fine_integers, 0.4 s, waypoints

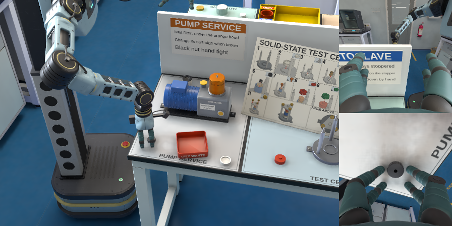R 328 -407 816, 0 0 -100, 16 -99 0, 40, tips 19 -28 132, 19 28 131, -19 27 131, -19 -27 131. L 440 109 1094, -22 -97 -11, -98 22 -1, 112, tips 19 66 131, 19 -66 131, -19 -66 131, -19 66 131. Base. Camera 503 -1634 2050, -5 74 -67, 100 3 -5
32800,-40692,81627,-31284,-2540,56,4020,1873,-2811,13166,1857,2829,13146,-1857,2650,13102,-1857,-2667,13110,44033,10940,109369,11107,-13954,10052,11170,1856,6611,13103,1857,-6615,13101,-1857,-6615,13100,-1857,6615,13100,0,0,0

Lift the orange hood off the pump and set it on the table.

32907,-40681,81978,-31245,-2605,-80,4005,1873,-2780,13165,1857,2862,13139,-1857,2720,13108,-1857,-2768,13126,44025,10946,109366,11104,-13958,10054,11170,1856,6612,13103,1857,-6616,13100,-1857,-6616,13100,-1857,6616,13100,-8,1,0
